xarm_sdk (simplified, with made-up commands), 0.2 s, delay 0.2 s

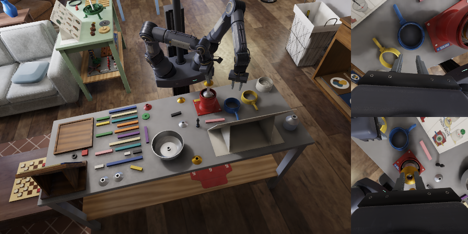R 441 85 256, 12 17 -98, 82 -58 0, 26. L 458 262 153, 0 0 -100, -58 -82 0, 35. Base. Camera 1372 -247 1151, -62 6 -78, 21 98 -8
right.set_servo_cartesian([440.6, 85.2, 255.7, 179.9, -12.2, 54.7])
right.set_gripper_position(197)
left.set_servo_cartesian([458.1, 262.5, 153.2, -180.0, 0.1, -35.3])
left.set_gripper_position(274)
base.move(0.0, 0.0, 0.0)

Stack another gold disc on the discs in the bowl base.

right.set_servo_cartesian([441.6, 84.6, 247.6, 179.9, -12.2, 54.7])
right.set_gripper_position(3)
